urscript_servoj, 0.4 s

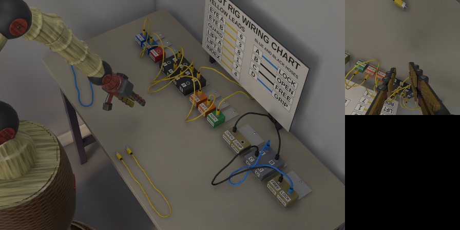R joints -31 -19 71 100 -2 -2 -25, 455 254 143, 42 25 -87, -80 56 -22, 33. Torso joints 308. Base. Camera 378 -916 1502, 11 62 -78, 99 -17 1
servoj([-0.5379, -0.3339, 1.2449, 1.7526, -0.0401, -0.0347, -0.4278])
rq_move(192)
set_torso([0.308])
set_base([0.000, 0.000, 0.0000])

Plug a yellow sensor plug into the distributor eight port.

servoj([-0.4809, -0.2137, 1.0878, 1.8125, 0.0219, 0.1025, -0.9647])
